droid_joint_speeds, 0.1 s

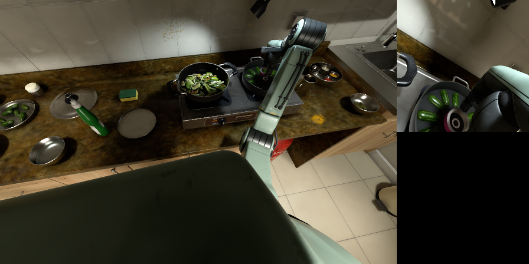R joints -50 51 93 13 -101 -14, 489 583 1091, 8 10 -99, 33 94 12, 24, tips 19 26 149, 20 85 150, 8 53 80, -13 50 71. Torso joints 560. Base. Head 76 58. Camera 47 67 1526, 13 51 -85, 97 -24 0

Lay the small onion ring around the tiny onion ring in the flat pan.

[0.02, 0.36, -0.91, -0.05, 0.24, -0.15, 0.92, 0.000, 0.000, 0.000, 0.000, 0.000, 0.000, 0.000, 0.000, 0.000, 0.000, 0.000, 0.000, 0.000, 0.000, 0.000, 0.00, 0.00, 0.00]
